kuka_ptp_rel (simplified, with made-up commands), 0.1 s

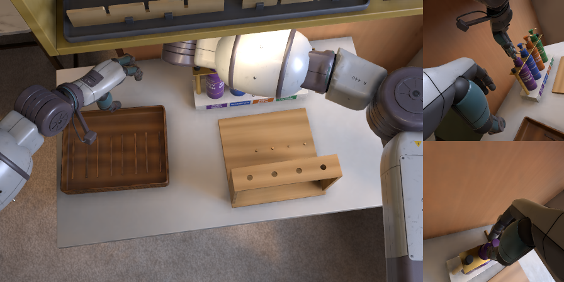R joints 116 16 -96 83 56 -100 112, 842 2 259, 5 -2 -100, 68 -73 5, 17, tips 19 40 153, 29 75 155, 4 79 155. L joints 111 66 -93 108 89 -30 -1, 756 235 268, 23 -21 -95, -71 63 -31, 67, tips 22 -14 153, 30 -102 155, 6 -102 154. Torso joints 481. Base. Camera 263 77 1195, 33 -4 -94, -13 -99 0

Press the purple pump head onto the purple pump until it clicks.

R: GRIP(27.5)
R: SET_thumb({thumb_x 0.2, thumb_y -4.7, thumb_z 0.0})
R: SET_index({index_x 0.0, index_y 4.9, index_z 0.0})
R: SET_middle({middle_x 0.5, middle_y 4.7, middle_z 0.0})
